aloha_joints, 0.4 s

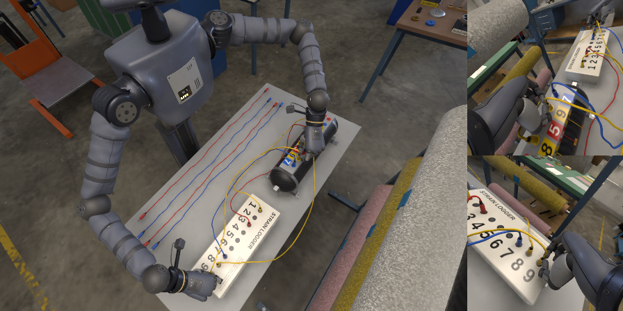R joints 8 50 -7 84 77 -58 -21, 507 -397 91, -7 25 -97, 95 31 1, 0, tips 17 36 105, 19 53 107, 6 45 62, -10 43 56, -22 42 51. L joints 72 52 -90 101 88 -39 7, 521 132 184, -16 -21 -97, -74 67 -2, 0, tips 18 -36 105, 19 -53 107, 7 -45 63, -10 -42 56, -22 -41 52. Torso joints 818. Base. Camera 661 -359 978, -38 37 -85, 78 63 -8
[1.263, 0.904, -1.574, 1.755, 1.527, -0.677, 0.125, 0.00, 0.018, -0.036, 0.105, 0.019, -0.053, 0.107, 0.007, -0.045, 0.063, -0.010, -0.042, 0.056, -0.022, -0.041, 0.052, 0.138, 0.881, -0.126, 1.474, 1.352, -1.009, -0.360, 0.00, 0.017, 0.036, 0.105, 0.019, 0.053, 0.107, 0.006, 0.045, 0.062, -0.010, 0.043, 0.056, -0.022, 0.042, 0.051, 0.818, 0.000, 0.000, 0.000]

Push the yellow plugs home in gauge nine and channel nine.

[1.268, 0.902, -1.572, 1.753, 1.531, -0.696, 0.125, 0.02, 0.018, -0.032, 0.106, 0.019, -0.056, 0.107, 0.007, -0.044, 0.064, -0.010, -0.042, 0.057, -0.021, -0.041, 0.052, 0.137, 0.891, -0.126, 1.488, 1.352, -1.023, -0.345, 0.02, 0.017, 0.033, 0.105, 0.019, 0.056, 0.107, 0.006, 0.045, 0.063, -0.010, 0.043, 0.056, -0.021, 0.042, 0.050, 0.817, 0.000, 0.000, 0.000]
